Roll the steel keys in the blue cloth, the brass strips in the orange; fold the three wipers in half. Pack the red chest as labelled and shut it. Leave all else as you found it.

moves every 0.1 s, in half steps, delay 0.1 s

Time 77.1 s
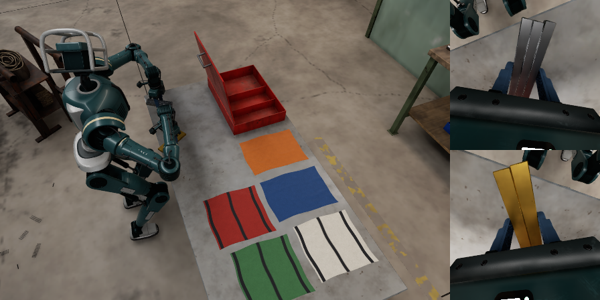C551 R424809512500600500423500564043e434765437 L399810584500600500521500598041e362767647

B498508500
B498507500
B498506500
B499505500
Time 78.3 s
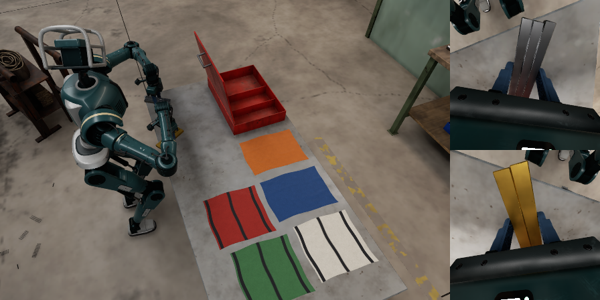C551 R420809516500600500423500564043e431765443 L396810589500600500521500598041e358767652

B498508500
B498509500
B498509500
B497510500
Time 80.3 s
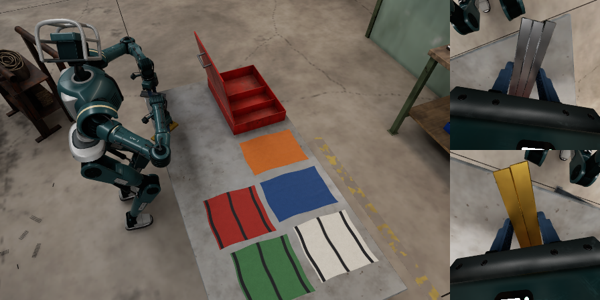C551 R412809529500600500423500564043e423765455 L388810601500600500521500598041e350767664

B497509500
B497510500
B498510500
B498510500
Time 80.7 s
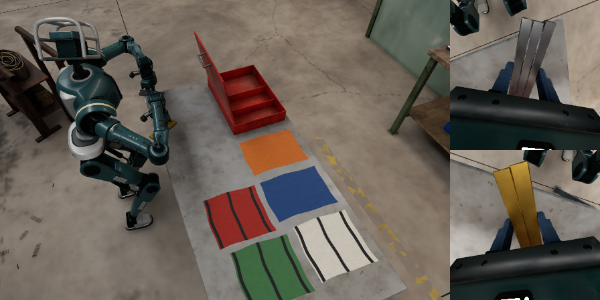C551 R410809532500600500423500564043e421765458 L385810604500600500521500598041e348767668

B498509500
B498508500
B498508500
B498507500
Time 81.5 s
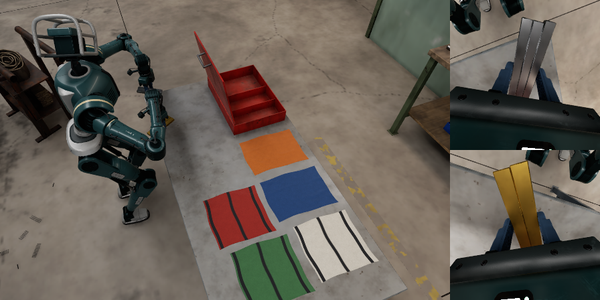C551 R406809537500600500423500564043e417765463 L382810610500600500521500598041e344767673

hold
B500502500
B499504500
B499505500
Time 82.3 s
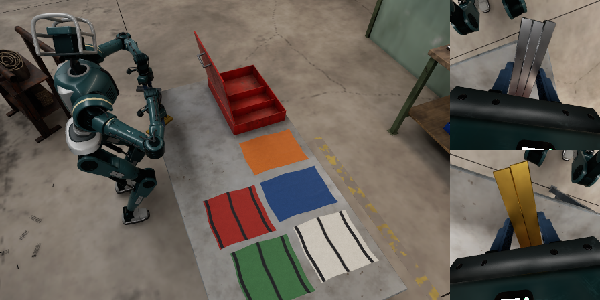C551 R404809541500600500423500564043e415765467 L379810613500600500521500598041e342767677

B498509500
B497510500
B497510500
B498509500
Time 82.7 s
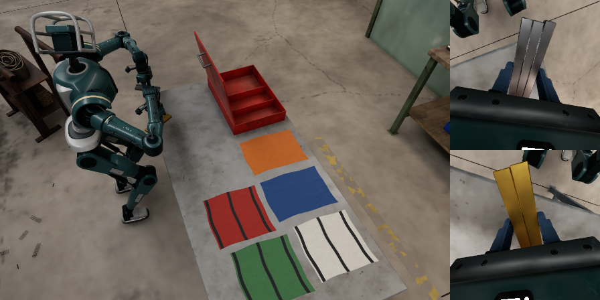C551 R402809544500600500423500564043e412765471 L377810616500600500521500598041e339767680

B498508500
B498508500
B498507500
B499505500
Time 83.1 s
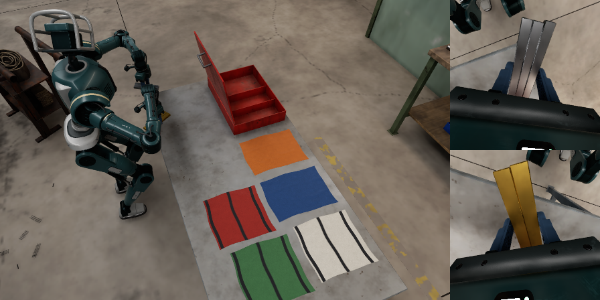C551 R400809547500600500423500564043e410765474 L375810620500600500521500598041e338767683

B499503500
B499502500
hold
B500501500
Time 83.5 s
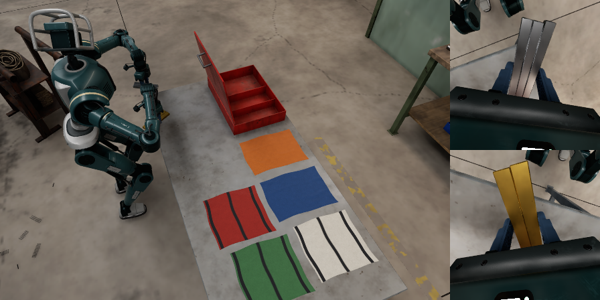C551 R399809548500600500423500564043e410765474 L374810621500600500521500598041e337767684

B500503500
B499504500
B499505500
B498507500
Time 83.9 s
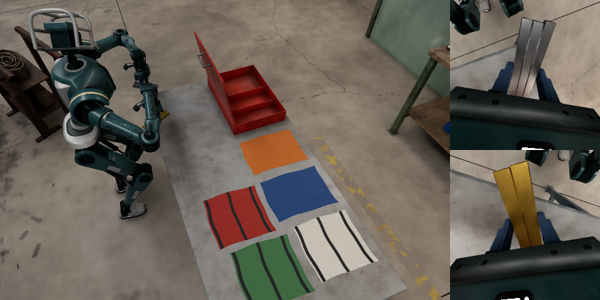C551 R398809549500600500423500564043e409765476 L374810622500600500521500598041e336767685

B498508500
B498509500
B498509500
B497510500
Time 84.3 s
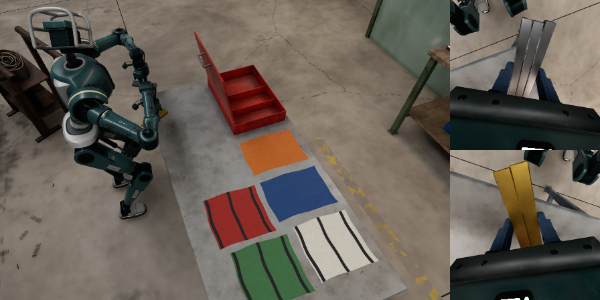C551 R396809553500600500423500564043e407765479 L372810625500600500521500598041e334767689

B497510500
B498509500
B498509500
B498508500
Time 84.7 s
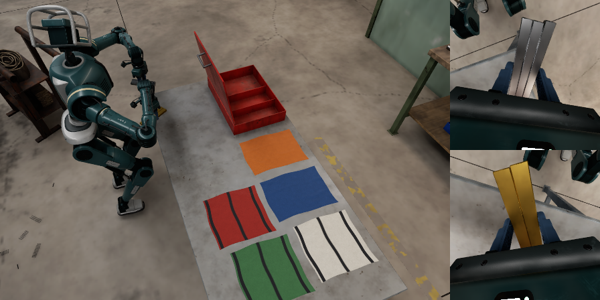C551 R394809556500600500423500564043e404765483 L369810629500600500521500598041e332767692

B498508500
B498506500
B499505500
B499504500
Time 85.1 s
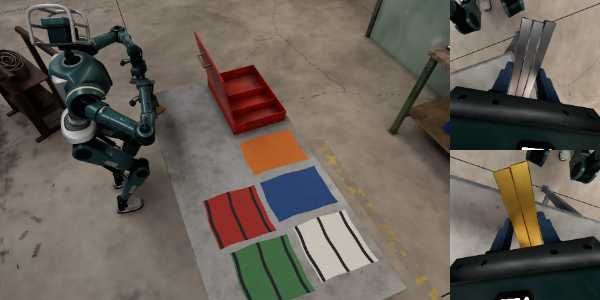C551 R392809559500600500423500564043e403765485 L367810631500600500521500598041e330767695

hold
hold
B500501500
B499503500
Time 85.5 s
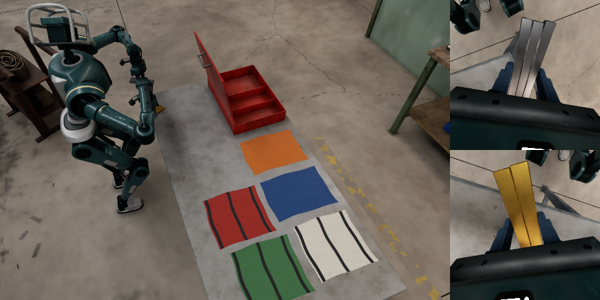C551 R392809560500600500423500564043e402765486 L367810632500600500521500598041e329767695

B499505500
B498507500
B498508500
B498508500
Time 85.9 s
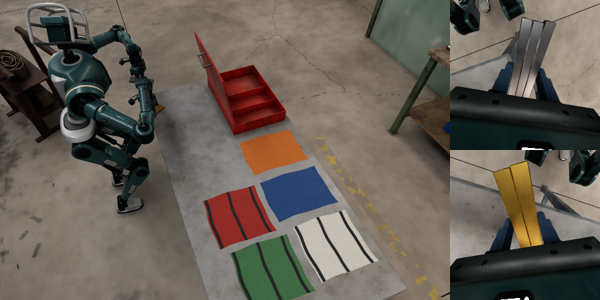C551 R390809562500600500423500564043e401765488 L365810634500600500521500598041e328767698

B498509500
B498510500
B497510500
B497509500
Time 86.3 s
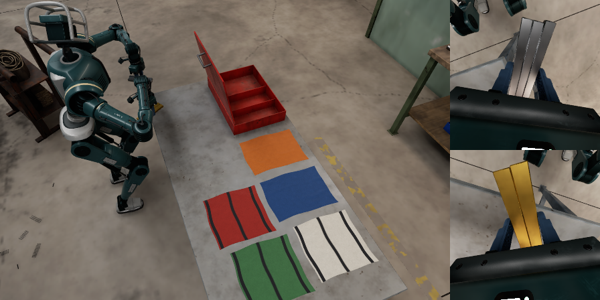C551 R388809565500600500423500564043e398765492 L363810638500600500521500598041e325767702

B498508500
B499507500
B499505500
B499503500
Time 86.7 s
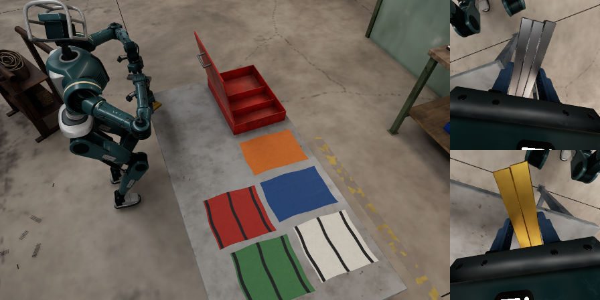C551 R386809568500600500423500564043e397765494 L361810641500600500521500598041e324767704

B499502500
hold
hold
hold
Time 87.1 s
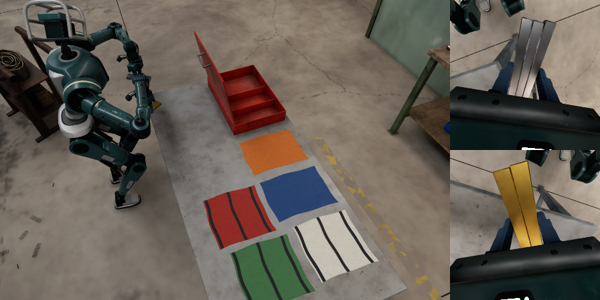C551 R385809569500600500423500564043e396765495 L361810641500600500521500598041e323767705

R500500500 L500500500
hold
hold
hold
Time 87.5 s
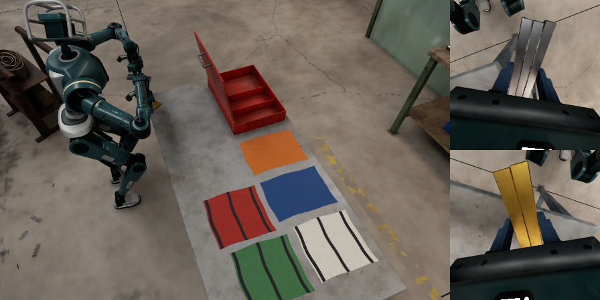C551 R386810569500600500423500564043e396765495 L361810641500600500521500598041e323767705

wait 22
B500501499
B500502497
B500503495
B499505494
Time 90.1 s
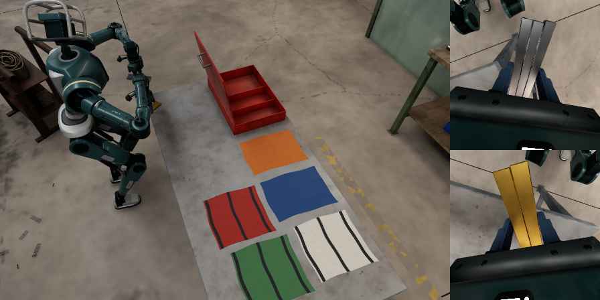C551 R385810569500600500424500565043e395765495 L361810641500600500522500598041e324767705

B499507492
B499508491
B499508489
B499509488
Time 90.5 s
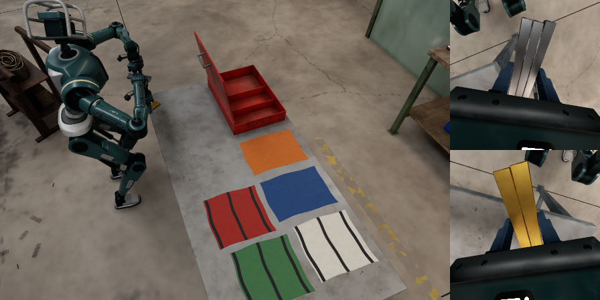C551 R383810569500600500425500567043e391765495 L361810643500600500524500597041e326767707

B499510487
B499510487
B499510487
B499510488
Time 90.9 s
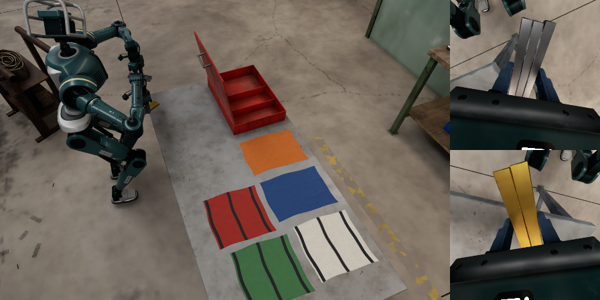C551 R381810570500600500428500570043e386765495 L362810644500600500528500596041e329767710

B500509488
B500508489
B499508490
B499507491
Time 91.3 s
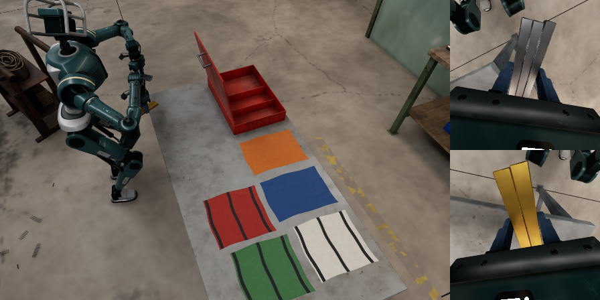C551 R379810571500600500431500572043e382765496 L363810645500600500531500595041e332767712

B499506493
B500504495
B500503496
hold
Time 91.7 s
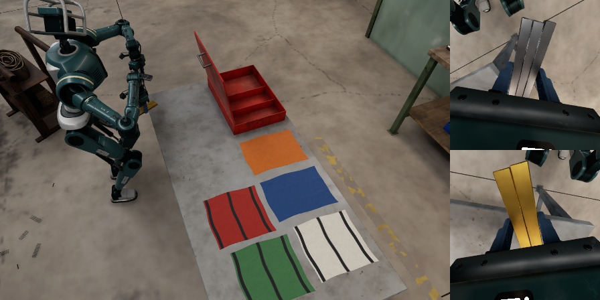C551 R378810571500600500432500573043e379765496 L363810646500600500533500594041e334767714

hold
B500501498
B499503495
B499505493
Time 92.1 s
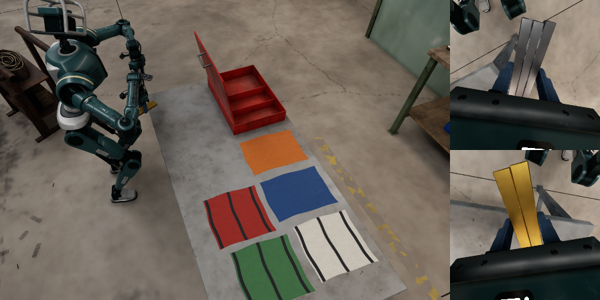C551 R378810571500600500433500574043e378765496 L363810646500600500534500594041e335767714

B499507492
B500508491
B500508490
B499509488
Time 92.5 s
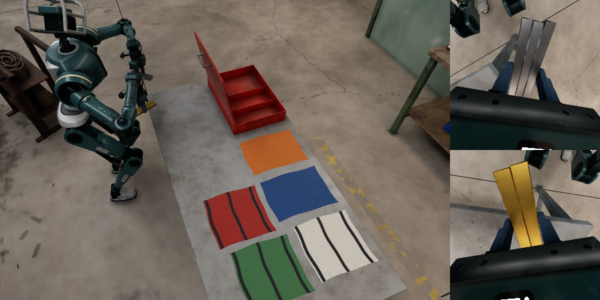C551 R376810572500600500435500576043e375765497 L364810647500600500537500593041e337767716

B499510487
B499510487
B499510487
B499510488
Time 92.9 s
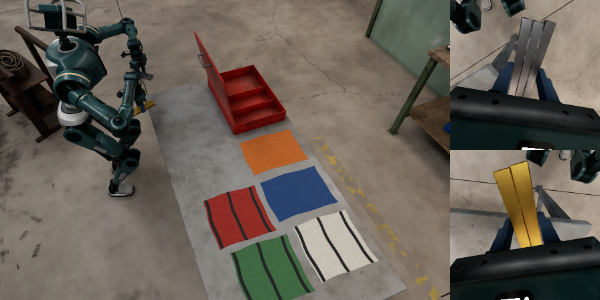C551 R374810573500600500438500578043e370765498 L365810649500600500540500591041e341767718

B499509488
B499508489
B499508490
B499507491
